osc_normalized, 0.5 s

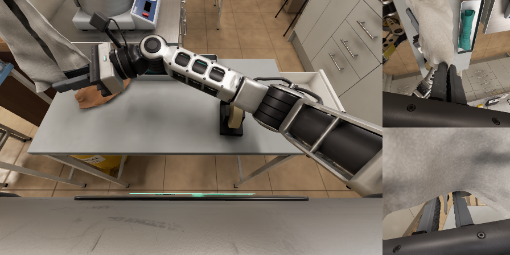R 351 277 997, -31 95 -9, 95 31 -1, 20. L 388 275 1216, 19 -41 -89, 92 -24 31, 3. Base. Head 0 62. Camera 104 0 1253, 47 0 -88, 0 -100 0

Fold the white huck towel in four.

[0.000, 0.000, 0.000, 0.000, 0.000, 0.000, 0.63, 0.000, 0.000, 0.000, 0.000, 0.000, 0.000, 0.92, 0.000, 0.000, 0.000, 0.000, 0.000]
